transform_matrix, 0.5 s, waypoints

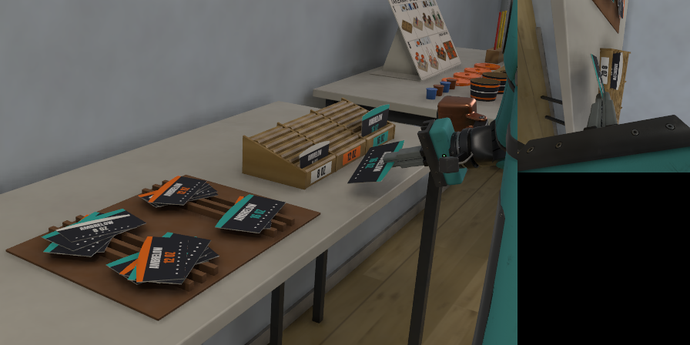R 363 -468 59, 94 -3 -34, 33 27 91, 0. Camera 16 602 430, 48 -81 -34, -86 -51 2
matrix: -0.064 0.331 0.941 0.363 0.964 0.266 -0.028 -0.468 -0.260 0.905 -0.336 0.059; gripper: 0.000

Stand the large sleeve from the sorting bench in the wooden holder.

matrix: -0.588 0.354 0.728 0.400 0.494 0.869 -0.024 -0.537 -0.641 0.345 -0.686 0.113
